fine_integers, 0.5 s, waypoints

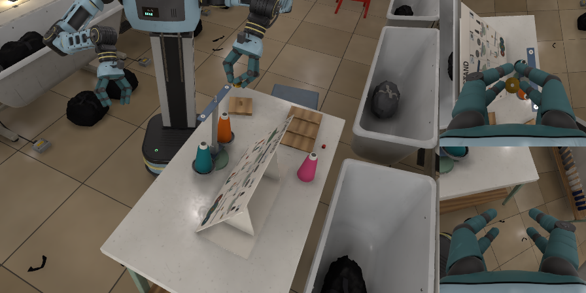R 543 -108 251, 63 17 -76, 63 -69 36, 50, tips 18 -33 131, 19 33 131, -19 33 131, -19 -33 131. L 611 300 406, 50 -31 -81, -50 -86 2, 1, tips 19 11 128, 19 -6 126, -19 -20 131, -19 20 131. Base. Camera 1357 250 942, -67 1 -74, -2 100 3
54285,-10762,25087,25856,11899,10358,4961,1847,-3261,13135,1857,3320,13090,-1857,3276,13115,-1857,-3303,13120,61112,30017,40598,27321,-7293,8810,67,1852,1084,12767,1857,-603,12614,-1857,-2040,13078,-1857,1965,13072,0,0,0

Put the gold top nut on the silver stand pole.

54266,-10782,25102,25846,11899,10369,4998,1847,-3277,13137,1857,3328,13083,-1857,3365,13130,-1857,-3383,13132,58779,23120,35600,25687,-9536,9415,23,1851,1068,12760,1857,-571,12564,-1857,-493,12550,-1857,468,12536,-10,17,4
